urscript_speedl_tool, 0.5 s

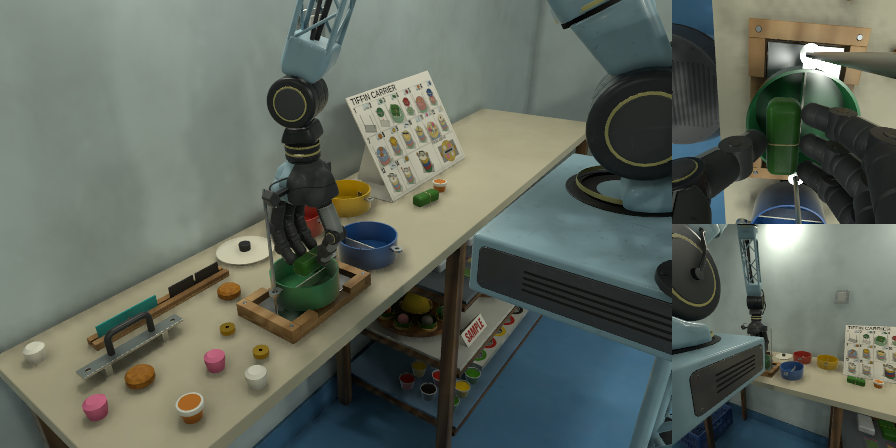R -66 473 844, 1 100 0, -79 1 61, 29, tips 0 -28 176, 30 24 179, 0 25 178, -30 25 178. Base. Camera 592, -2 45 89, 100 4 0

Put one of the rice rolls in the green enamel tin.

speedl(in_tool([0.000, -0.001, 0.027, 0.00, 0.00, 0.00]), a=5)
rq_move(231)
set_thumb([0.000, 0.000, 0.000])
set_index([0.000, 0.000, 0.000])
set_middle([0.000, 0.000, 0.000])
set_ring([0.000, 0.000, 0.000])
set_base([0.000, 0.000, 0.000])
